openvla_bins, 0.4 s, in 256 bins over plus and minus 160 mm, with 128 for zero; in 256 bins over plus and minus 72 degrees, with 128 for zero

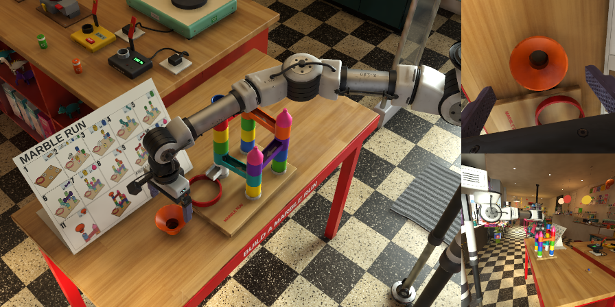R -153 130 1265, 1 66 75, -76 -48 44, 110. Base. Camera 1145, 0 -67 -74

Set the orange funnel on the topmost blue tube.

127 134 132 128 128 128 254 128 128 128
